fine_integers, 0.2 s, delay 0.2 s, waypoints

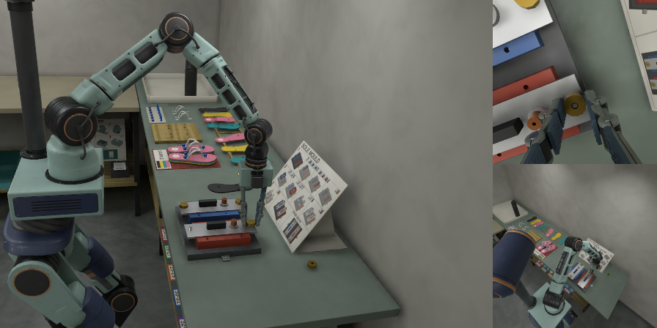R 526 -37 817, 0 -1 -100, 99 -11 0, 28. Base. Camera 137 -1208 1559, 27 87 -41, 96 -26 8
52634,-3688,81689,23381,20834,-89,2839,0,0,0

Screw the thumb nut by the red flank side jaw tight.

52588,-3606,81669,29167,11353,-79,2137,5,17,0
